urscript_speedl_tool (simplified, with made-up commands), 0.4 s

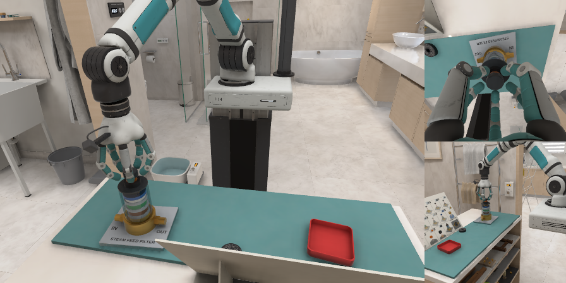R -216 356 556, 0 100 0, -31 0 95, 45, tips 0 -30 147, 29 -10 146, 18 25 147, -18 25 146, -29 -10 146. Base. Camera 553, -2 46 89, 100 4 0

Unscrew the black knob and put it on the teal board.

speedl(in_tool([-0.001, 0.000, 0.000, 0.00, 0.00, -0.04]), a=5)
rq_move(225)
set_thumb([0.000, 0.020, -0.002])
set_index([-0.021, 0.007, 0.000])
set_middle([-0.013, -0.015, -0.002])
set_ring([0.011, -0.018, 0.000])
set_little([0.022, 0.007, 0.000])
set_base([0.000, 0.000, 0.000])
